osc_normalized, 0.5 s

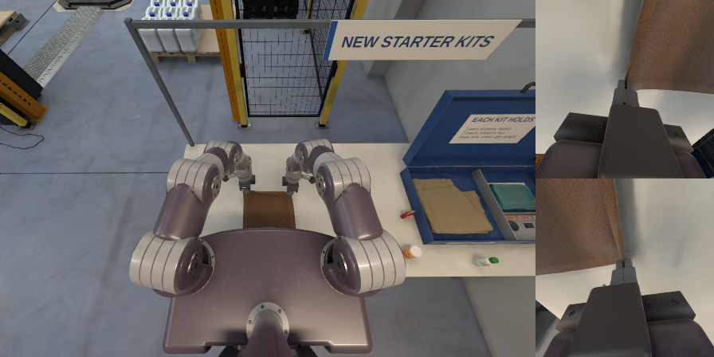R 448 -113 850, -12 0 -99, 99 -1 -12, 3. L 458 102 851, -10 -1 -100, -100 2 10, 3. Base. Head 0 62. Camera 15 0 1824, 46 0 -89, 0 -100 0

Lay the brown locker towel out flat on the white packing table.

[-0.004, 0.009, 0.006, 0.008, -0.002, -0.001, 0.98, -0.012, -0.011, 0.006, -0.013, 0.001, 0.004, 1.00, 0.036, 0.000, 0.001, 0.000, 0.000]
